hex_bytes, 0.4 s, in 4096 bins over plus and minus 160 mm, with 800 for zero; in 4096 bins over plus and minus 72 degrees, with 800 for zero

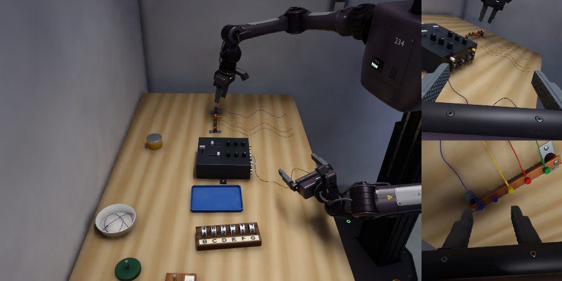R 39 743 1419, -19 98 8, -49 -2 -87, 50. L 275 720 911, -36 7 93, 90 -22 36, 110. Base. Camera 1652, 0 56 83, 100 0 0

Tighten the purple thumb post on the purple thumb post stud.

8827DA5EE7BB6BD6F78B3800800800800800800000800800800
